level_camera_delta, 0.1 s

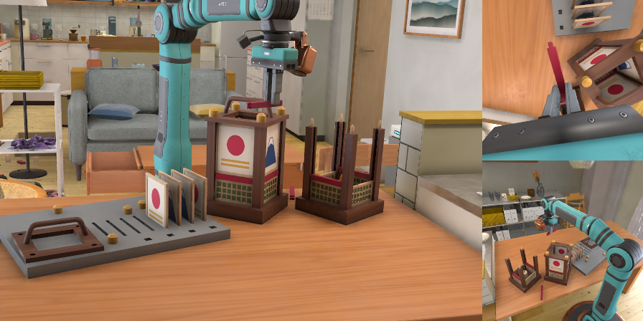R 80 193 1433, -1 100 0, -66 0 75, 12. Camera 519, 1 24 97, 100 -3 0

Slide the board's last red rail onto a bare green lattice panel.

R567491521501498499488
